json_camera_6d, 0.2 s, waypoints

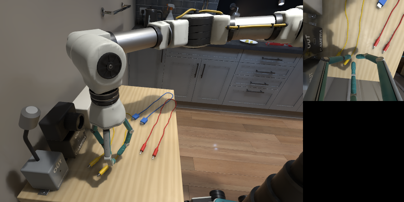R -111 158 460, -5 81 59, 89 30 -33, 20, tips 0 -16 200, 14 8 199, -14 8 199. Camera 445, 6 -81 -58
{"arm": {"position": [-0.111, 0.158, 0.460], "rotation": [0.447, -0.507, 0.737, 0.893, 0.301, -0.334], "gripper": 0.020, "thumb": [0.000, -0.016, 0.200], "index": [0.014, 0.008, 0.199], "middle": [-0.014, 0.008, 0.199]}}

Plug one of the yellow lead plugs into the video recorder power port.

{"arm": {"position": [-0.111, 0.161, 0.462], "rotation": [0.447, -0.505, 0.738, 0.893, 0.303, -0.334], "gripper": 0.020, "thumb": [0.000, -0.016, 0.200], "index": [0.015, 0.009, 0.200], "middle": [-0.015, 0.009, 0.200]}}
